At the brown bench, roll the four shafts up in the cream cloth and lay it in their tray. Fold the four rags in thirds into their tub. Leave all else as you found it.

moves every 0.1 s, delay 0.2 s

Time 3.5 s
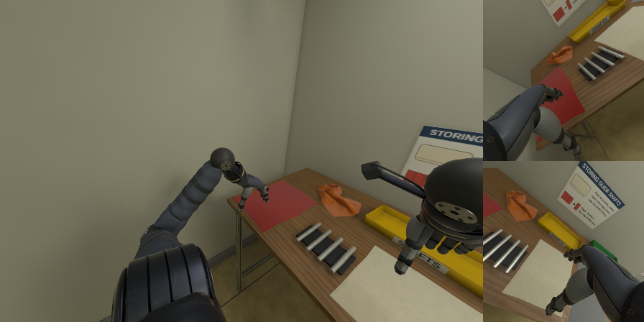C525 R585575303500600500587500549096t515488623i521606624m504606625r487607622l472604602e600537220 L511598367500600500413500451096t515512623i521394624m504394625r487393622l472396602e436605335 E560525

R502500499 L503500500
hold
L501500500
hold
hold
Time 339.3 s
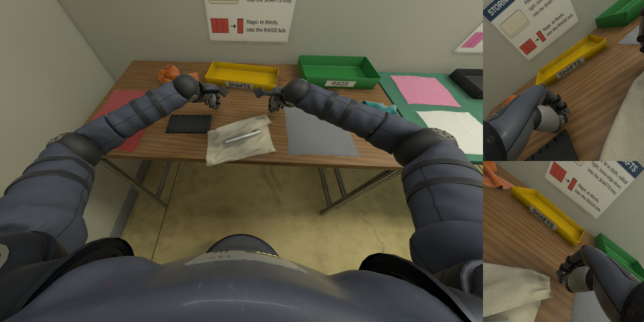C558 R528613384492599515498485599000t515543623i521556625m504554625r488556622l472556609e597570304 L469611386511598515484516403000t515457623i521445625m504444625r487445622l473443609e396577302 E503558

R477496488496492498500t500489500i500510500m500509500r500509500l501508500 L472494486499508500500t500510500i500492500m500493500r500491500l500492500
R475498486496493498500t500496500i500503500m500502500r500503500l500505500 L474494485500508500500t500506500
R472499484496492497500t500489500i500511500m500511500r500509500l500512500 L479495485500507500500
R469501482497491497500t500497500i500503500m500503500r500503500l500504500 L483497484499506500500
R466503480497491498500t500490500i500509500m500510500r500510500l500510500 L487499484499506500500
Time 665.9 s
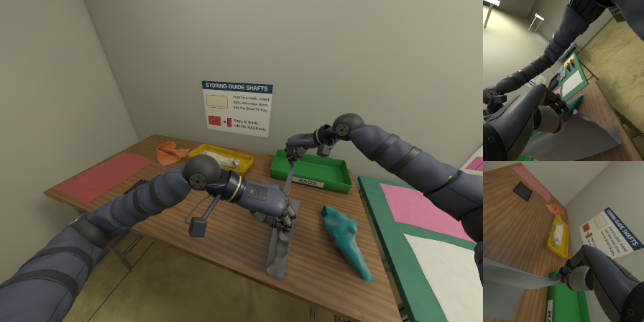C534 R545587378498597523422484561000t508547623i520546624m502553627r488547622l472549609e612563293 L520587308539592508410536524000t514453621i521441626m503447625r487451622l472448610e409588302 E500534

R482518507498500498500 L482519506500500501500
R482519507499500497500 L482519506
R482518507499500498500e486501511 L482519506500500501500
R482518506499500498500e485502510 L483519507e485504488
R483517506499500498500 L483518506500500501500
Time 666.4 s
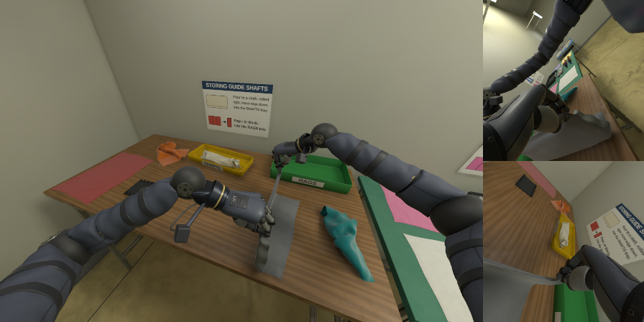C534 R535598381503598520422490561000t508547623i520546624m502554627r488547622l472549609e604566299 L510597311538592508410535524000t514453621i521441626m503447625r487451622l472448610e400593295 E500534

R483517506498500498500 L484517506501500501500
R484518506498500497500 L484517505
R484517506498500497500 L484517505500500501500
R483517506499500498500 L484517506
R483517506499500498500 L484517506500500501500
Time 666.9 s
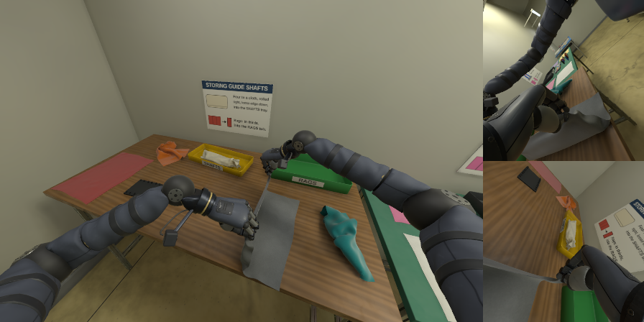C534 R526607384507598516421495561000t508547623i520546624m502554627r488547622l472549609e595568305 L501607315537593508409534525000t514453621i521441626m503447625r487451622l472448610e393595288 E500534

R484517506498500497500 L484517505
R484516506498500497500 L484517505501500501500
R484517506499500498500 L484517506500500502500
R484517506499500498500 L485516506
R485516505498500497500 L486515505500500501500
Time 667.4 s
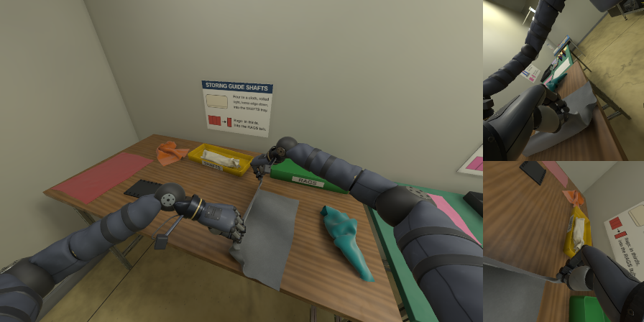C534 R518616388511599513421501561000t508547623i520546624m502554627r488547622l472549609e584571309 L492616318535593509409532525000t514453621i521441626m503447625r487451622l472448610e389597282 E500534

R486514505 L486514505
R489511504499501498500 L488512504501500501500
R490509504 L490510503
R491507503500500499500 L491508503500500501500
R492507503 L492506503500500501500
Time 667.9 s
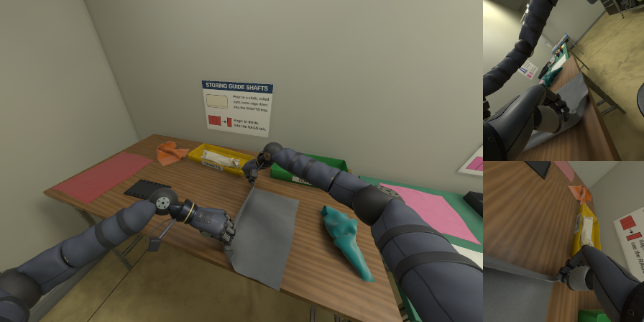C534 R511623390515598510422506562000t508547623i520546624m502554627r488547622l472549609e576573311 L486623320534594509408531525000t514453621i521441626m503447625r487451622l472448610e387597278 E500534

R492506503499500499500 L493506503500500502500
R492506503499500499500 L493506502
R492506503 L492506502
R493506502500500499500 L493505502501500501500
R495503501 L496503501
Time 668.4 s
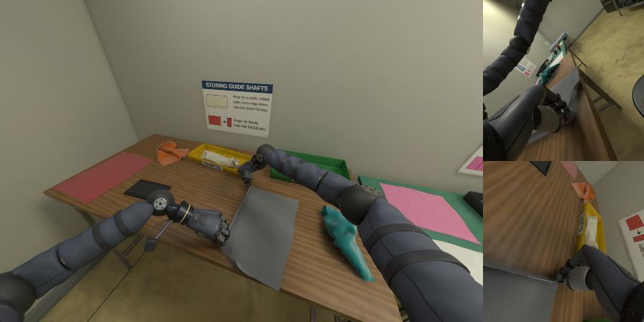C534 R506627392517598509422508562000t508547623i520546624m501554627r488547622l472549609e568574313 L481627322532594509407529525000t514453621i521441626m503447625r487451622l472448610e385597276 E500534

hold
hold
L500500500
hold
hold
Rm503487493
